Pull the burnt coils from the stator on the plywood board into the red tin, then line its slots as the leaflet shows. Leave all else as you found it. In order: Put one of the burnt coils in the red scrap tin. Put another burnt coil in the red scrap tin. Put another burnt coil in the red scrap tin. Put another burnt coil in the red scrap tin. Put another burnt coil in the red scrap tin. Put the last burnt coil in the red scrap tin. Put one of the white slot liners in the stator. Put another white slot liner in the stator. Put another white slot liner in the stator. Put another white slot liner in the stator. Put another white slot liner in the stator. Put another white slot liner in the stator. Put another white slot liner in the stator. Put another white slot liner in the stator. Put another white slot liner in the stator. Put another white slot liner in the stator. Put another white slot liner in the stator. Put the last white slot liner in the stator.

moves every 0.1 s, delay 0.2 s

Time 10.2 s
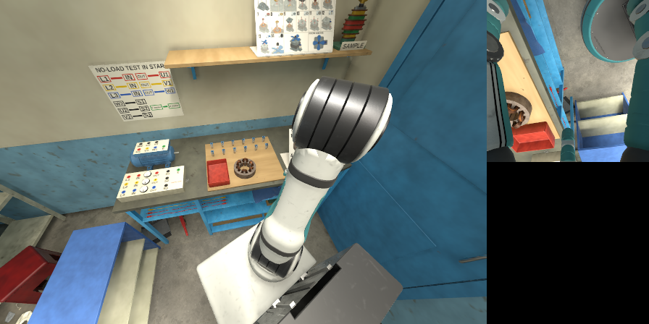C548 R573656371500600500417500445158t500410647i585472647m553573647r447573647l415472647e532533301

hold
B503501496
B511503486
B522505473
B533506460
B542508450
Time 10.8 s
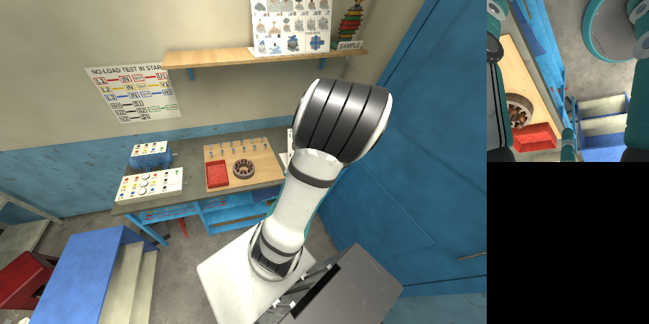C548 R573656372500600500417500445158t500410647i585472647m553573647r447573647l415472647e531533302

B548509442
B552510438
B552509437
R500500500 B549509440
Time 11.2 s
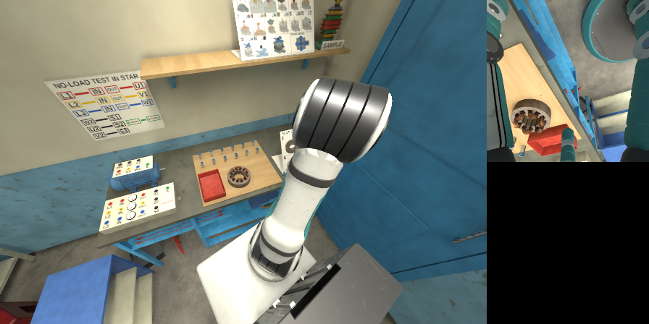C548 R573656371500600500417500445158t500410647i585472647m553573647r447573647l415472647e534533299

B544508445
B537507454
B528505466
B517504479
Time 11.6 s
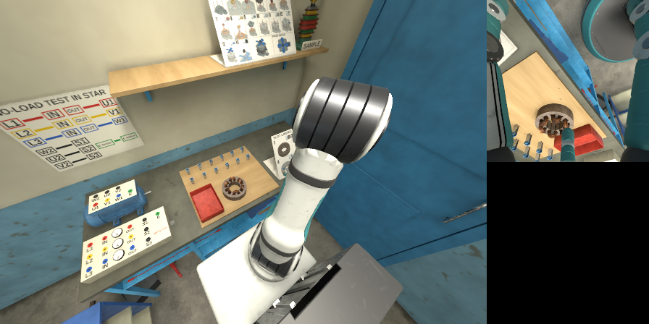C548 R574656371500600500417500445158t500410647i585472647m553573647r447573647l415472647e533533300

hold
hold
hold
hold
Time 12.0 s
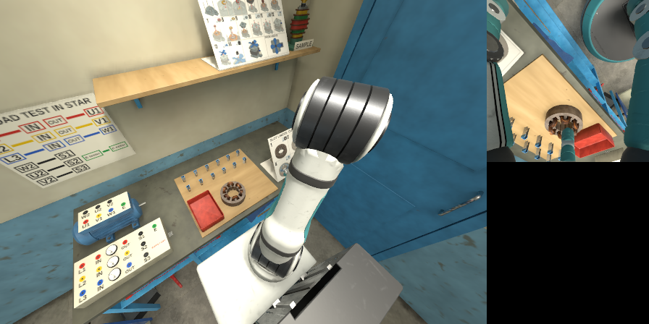C548 R574656371500600500417500445158t500410647i585472647m553573647r447573647l415472647e533533300

hold
hold
hold
hold
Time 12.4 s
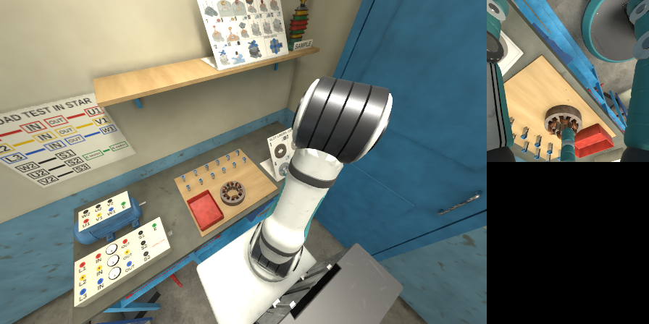C548 R573656371500600500417500445158t500410647i585472647m553573647r447573647l415472647e532533301

Ri501500500l499500500
Ri506498497l494498497
Ri515495492l485495492
Ri517494490l483494490
Ri520494487l480494487
Ri515495489l485495489
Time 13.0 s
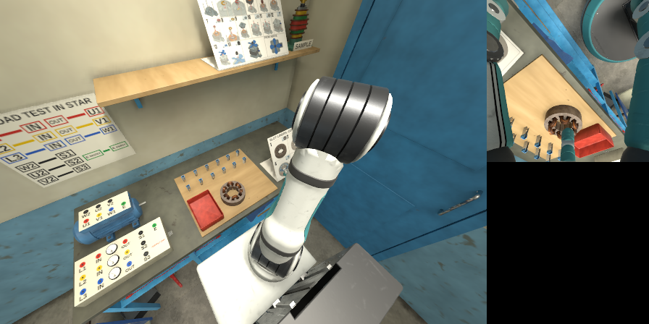C548 R573656371500600500417500445158t500410647i591470644m553573647r447573647l409470644e532533301

Ri510497492l490497492
hold
hold
R490502500500508500500t500502500m499498500r501498500
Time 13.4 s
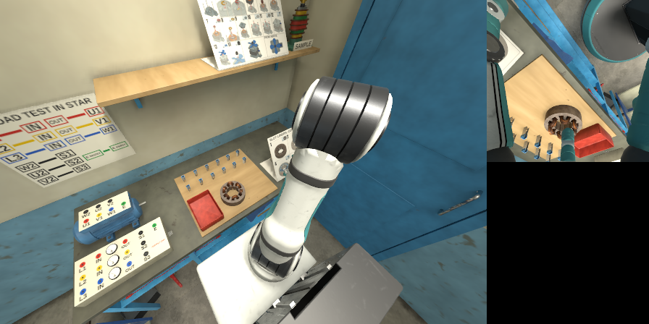C548 R573656371500600500417500445158t500410647i612464630m553573647r447573647l388464630e532533301

R479506500500517500500t500506500m497495500r503495500
R466509500500528500500t500509500m495493500r505493500
R457512499500536500500t500510500m494492500r506492500
R453513499500539500500t500510500m494492500r506492500
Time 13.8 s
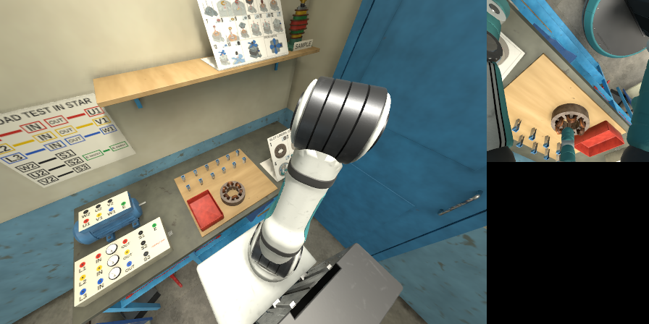C548 R567658371500600500408500460156t500414647i612463630m551569647r449569647l388464630e530533300

R453513499501540500500t500507500m493491500r507491500
R454513499501540501500t500506500m494491500r506491500
R455513499500539501500t500505500m494491500r506491500
R456513499500538501500t500506500m494491500r506491500
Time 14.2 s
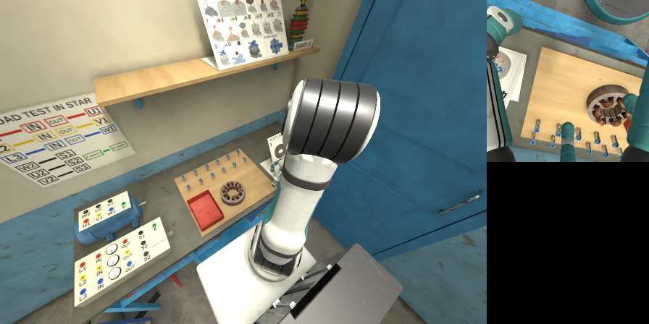C548 R548664371501600500401501517131t500426647i612464630m543559647r457559647l388464630e526532299

R456513500500538501500t500507500m493491500r507491500
R455513499500538501500t500508500m493491500r507491500
R455513500501538501500t500508500m493491500r507491500
R456513500501539501500t500508500m493491500r507491500
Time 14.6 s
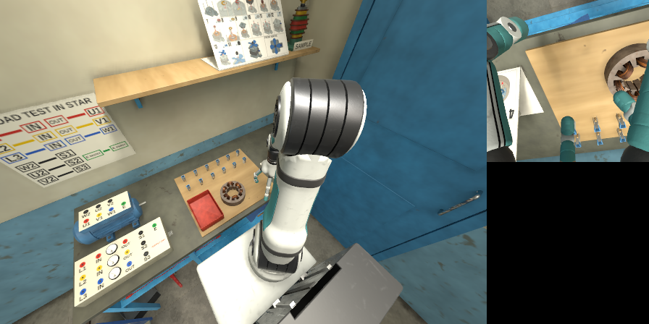C548 R529670371501600500426501567109t500433647i612464630m536549647r464549647l388464630e523533302

R456513500500539501500t500508500m493491500r507491500
R456513500500538501500t500508500m493490500r507490500
R456513499500538501500t500509500m493490500r507490500
R456512499500538501500t500510500m493490500r507490500
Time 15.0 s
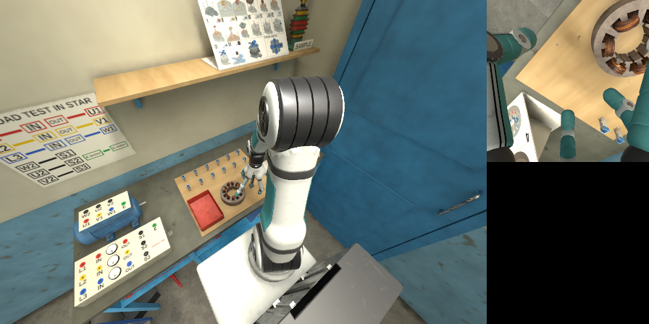C548 R509675371501600500474500597085t500443647i612464630m528538647r472538647l388464630e518534308

R455513500501538501500t500511500m493490500r507490500
R456515500501538501500t500511500m493490500r507490500
R460520500500535502500t500511499m496495499r504495499
R465524500500531502500t500511499m496495499r504495499
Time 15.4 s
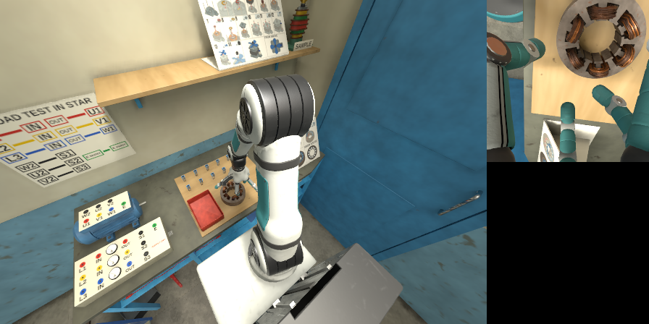C548 R490681371502600500529499596059t500455647i612464630m520527647r480527647l388464630e510537315

R476524500500522501500t500512500
R487522500500512501500m500499500r500499500
R496514500500505501500t500505498i499500500m496494498r504494498l501500500
R500505500t500501500i500500499m500500501r500500501l500500499
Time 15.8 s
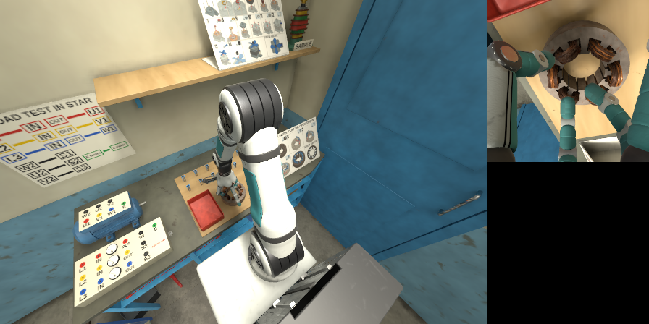C548 R477691370501600500564500577040t500469647i612464630m515521646r485521646l388464630e502543323

Rt500503500m500500501
Rt500508498i501500499m497496498r503496498l499500499
Rt500500501i504499496m501501500r500501500l496499496
Rt500500501i502499498l498499498
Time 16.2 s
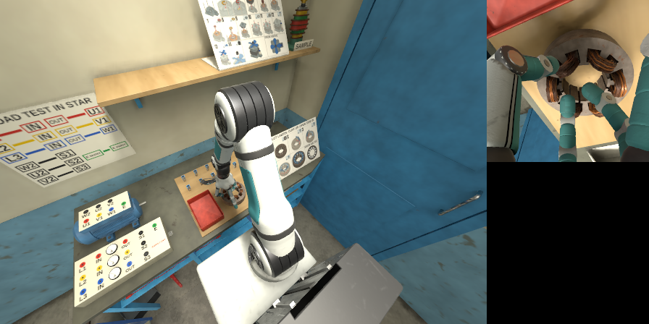C548 R476694370500600499566500575036t500472646i609465633m515520647r485520647l391465633e501544324

R502499500m502503501r498503501
hold
hold
Ri504499496l496499496
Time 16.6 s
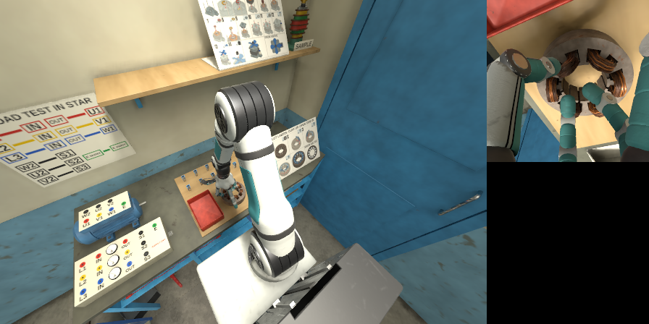C548 R477694371500600500566500575034t500474647i608465633m515520646r486520646l392465633e501544324

hold
Ri503499498l497499498
R502501499t500504499i505499496m498498500r501498500l495499496
R502508497t500506499m497496500r503496500
R501516496t500506500i503499497l497499497
R501520497t500504500m497496500r503496500
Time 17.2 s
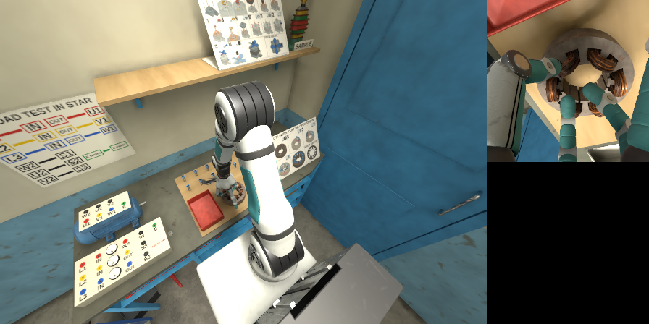C548 R477694371500600500566500575033t500476647i611464631m514520646r485520647l389464631e501544324

R501517499t500504500m497496500r503496500
Rt500505500m497496500r503496500
R501501499m497496500r503496500
Rt500505500m500500499r500499500
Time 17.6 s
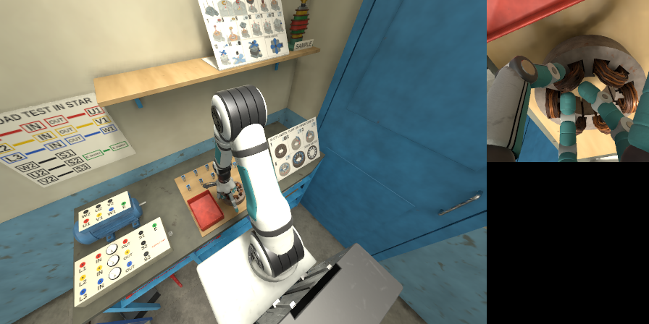C548 R477702370500600499566500575022t500482646i613463629m511516647r489516647l387463629e498548329

Rt500505500m500500499
Rt500509495i498501501m494492495r506492495l502500501
Rt500519487i494502505m487482489r513482488l506502505
Rt500528477i494502505m482475480r518474479l506502505
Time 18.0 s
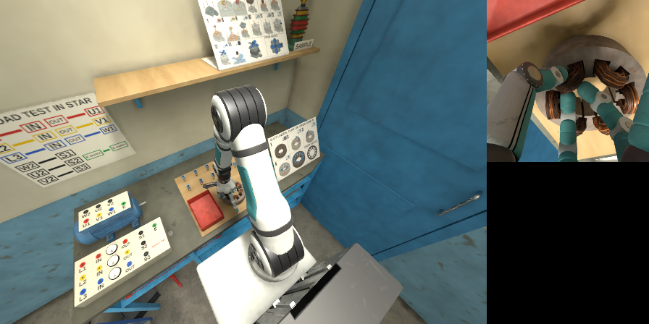C548 R477702370500600500566500575018t500486647i613463629m511516647r489515647l387463629e498548330

Rt500528477i494502505m484475480l506502505
R501497499i494502505m486476481l506502505
R501493499i494502505r514476481l506502505
R501488499i494502504r514475481l506502504
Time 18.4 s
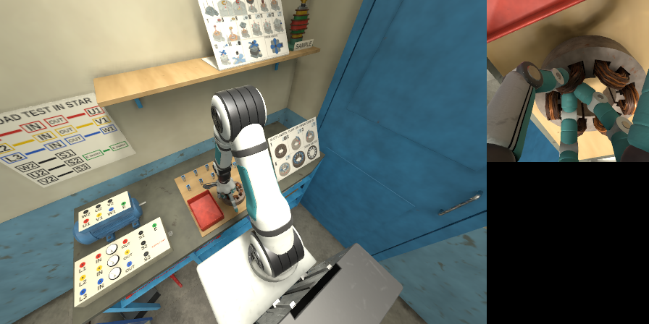C548 R477702369500600500566500575012t500488645i605466635m507513646r493513646l395466635e498548330

R501485499i494502504l506502504
R501480500501499500500i493502504l506502504
R500469500i493502504m487476482r513475481l507502504
R495463496500493500500i493502504l507502504
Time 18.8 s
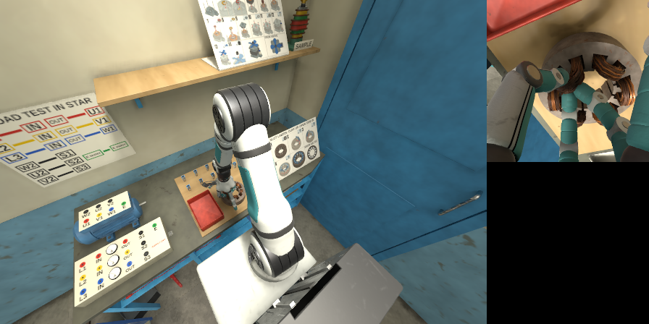C548 R477696369500600500565500576012t500488645i598468640m507513646r493513646l402468640e500545325

R482469488499479500500i494502503m487475482l506502503
R470479482499467500500i495502503m488475482l505502503
R464490480500460500500
R463497478500458500500
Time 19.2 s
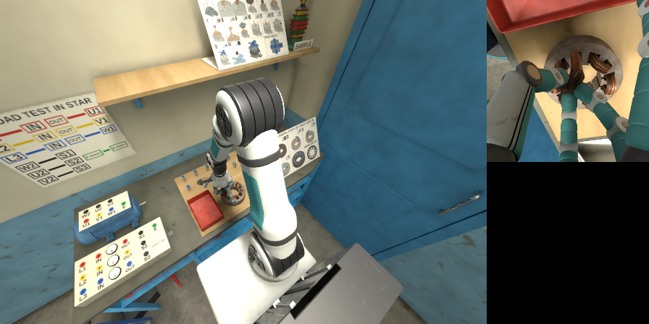C548 R469684366500600500542500591012t500488645i591470644m507513646r493513646l409470644e502539315

R463500478500458500500
R463500478499458501500
R464500478499458501500
R468503480500463501500
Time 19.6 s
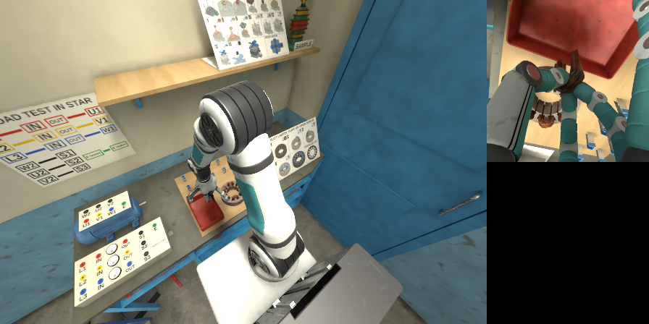C548 R453683356500600500481500598012t500487645i589471645m507513646r493513646l411471645e496540311

R479510486500474501500m489475482r512475481
R489513492499486500500
R497507497499495500500
R500501499500499501500
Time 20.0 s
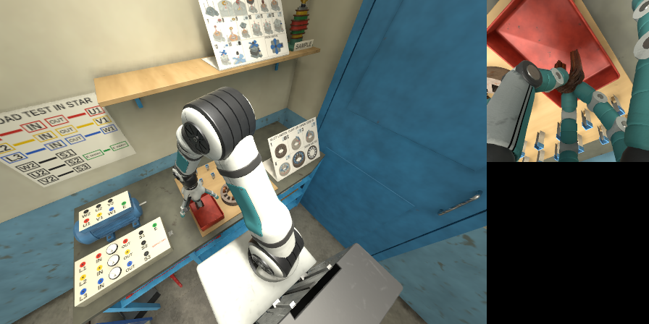C548 R443687350501600500443500582012t500487645i589471645m508513646r493513646l411471645e489542312

hold
R502499500
R502501500m489475482r511474481
R502508500
